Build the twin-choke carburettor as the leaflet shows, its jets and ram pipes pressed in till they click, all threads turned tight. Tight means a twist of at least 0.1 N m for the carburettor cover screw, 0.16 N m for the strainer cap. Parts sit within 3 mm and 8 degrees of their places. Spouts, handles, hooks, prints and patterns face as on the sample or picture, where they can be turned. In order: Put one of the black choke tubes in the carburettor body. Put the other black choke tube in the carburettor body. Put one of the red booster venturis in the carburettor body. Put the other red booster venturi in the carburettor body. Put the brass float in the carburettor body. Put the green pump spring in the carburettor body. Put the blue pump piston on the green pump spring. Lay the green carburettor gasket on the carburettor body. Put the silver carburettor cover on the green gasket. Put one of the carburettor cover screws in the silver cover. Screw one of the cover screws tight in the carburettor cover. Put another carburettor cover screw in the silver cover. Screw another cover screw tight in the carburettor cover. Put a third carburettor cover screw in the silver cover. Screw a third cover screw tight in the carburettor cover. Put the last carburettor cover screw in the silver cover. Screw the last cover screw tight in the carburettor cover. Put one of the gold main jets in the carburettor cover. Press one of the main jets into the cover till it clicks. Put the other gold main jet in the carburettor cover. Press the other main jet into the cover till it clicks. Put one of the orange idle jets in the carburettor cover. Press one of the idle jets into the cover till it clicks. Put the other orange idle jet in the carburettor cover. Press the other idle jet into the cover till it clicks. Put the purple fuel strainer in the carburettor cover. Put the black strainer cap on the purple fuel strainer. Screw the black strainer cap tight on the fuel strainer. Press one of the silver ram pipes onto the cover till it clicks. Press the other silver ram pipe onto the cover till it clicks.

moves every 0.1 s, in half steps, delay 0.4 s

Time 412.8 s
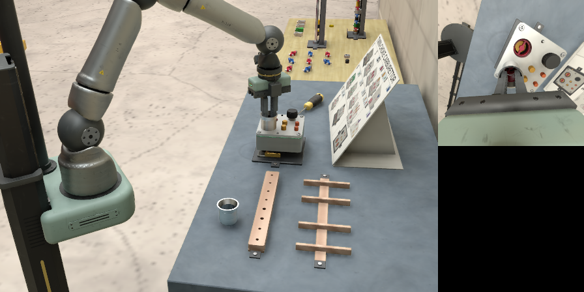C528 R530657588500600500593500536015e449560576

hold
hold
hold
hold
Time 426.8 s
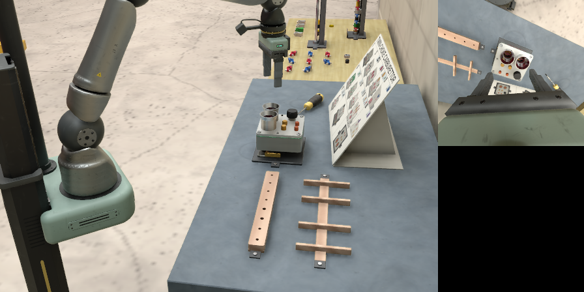C528 R533628592500600501474499597080e446556567

hold
hold
hold
hold
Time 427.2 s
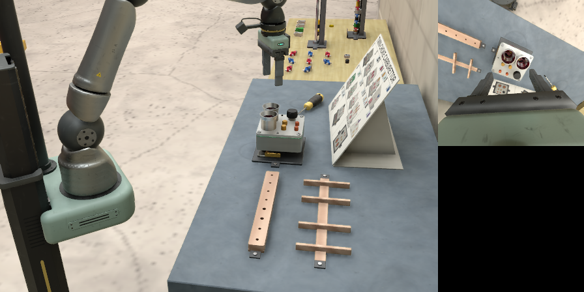C528 R533627591500600501471499596080e446556567

hold
hold
hold
hold
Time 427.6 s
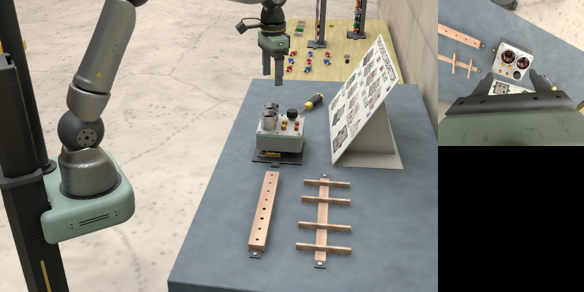C528 R533627591500600501472499596080e446556567

hold
hold
hold
hold
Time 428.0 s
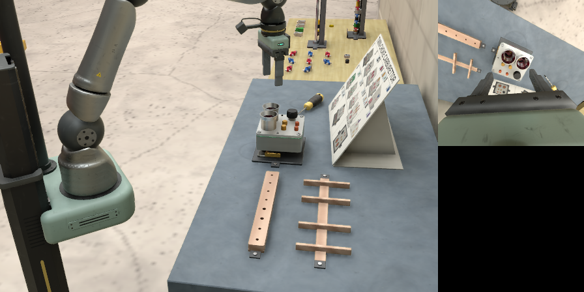C528 R533627591500600501472499596080e446556567

done
